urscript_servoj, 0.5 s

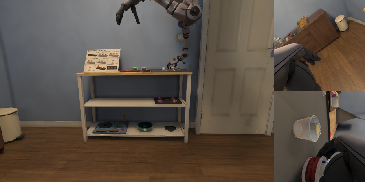R joints -48 26 39 -141 -52 146, -89 -550 833, 10 -71 -69, 99 14 0, 56, tips 15 10 124, 24 81 125, 5 82 126, -11 40 62, -27 38 56. L joints -17 8 143 5 -89 7, 346 287 1141, 0 0 -100, -100 0 0, 96, tips 15 12 123, 26 -105 124, 5 -106 125, -16 -106 122, -40 -102 103. Torso joints 769. Base. Camera 278 1209 913, 3 -98 -20, -100 -2 -2
servoj([-0.8416, 0.4585, 0.6739, -2.4655, -0.9130, 2.5479]) # right
rq_move(105) # right
set_thumb([0.015, 0.010, 0.124]) # right
set_index([0.024, 0.081, 0.125]) # right
set_middle([0.005, 0.082, 0.126]) # right
set_ring([-0.011, 0.040, 0.062]) # right
set_little([-0.027, 0.038, 0.056]) # right
servoj([-0.2970, 0.1456, 2.4964, 0.0848, -1.5490, 0.1169]) # left
rq_move(0) # left
set_thumb([0.015, 0.012, 0.123]) # left
set_index([0.026, -0.105, 0.124]) # left
set_middle([0.005, -0.106, 0.125]) # left
set_ring([-0.016, -0.106, 0.122]) # left
set_little([-0.040, -0.102, 0.103]) # left
set_torso([0.769])
set_base([0.000, 0.000, 0.0000])

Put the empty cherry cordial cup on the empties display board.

servoj([-1.0649, 0.5156, 1.1525, -2.0746, -0.7506, 2.2037]) # right
rq_move(145) # right
set_thumb([0.015, 0.014, 0.124]) # right
set_index([0.024, 0.078, 0.125]) # right
set_middle([0.005, 0.080, 0.125]) # right
servoj([-0.2972, 0.1467, 2.4971, 0.0852, -1.5496, 0.1177]) # left
set_base([0.000, 0.000, 0.0001])
